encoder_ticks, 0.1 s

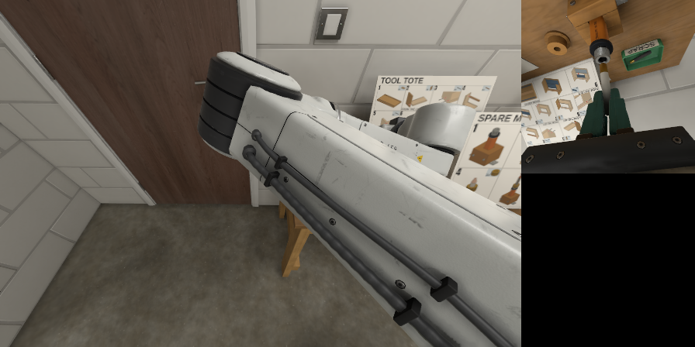R joints -20 93 117 132 154 66 83, 752 -321 193, 55 -42 -72, 60 80 0, 10. Torso joints 439. Base. Head -25 50. Camera 512 163 556, 58 -27 -77, -42 -91 0
1819,3104,3374,3554,3799,2803,2998,10,439,0,0,2048,1768,2618

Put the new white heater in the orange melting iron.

1820,3102,3375,3552,3800,2804,2997,0,439,0,0,2048,1767,2617
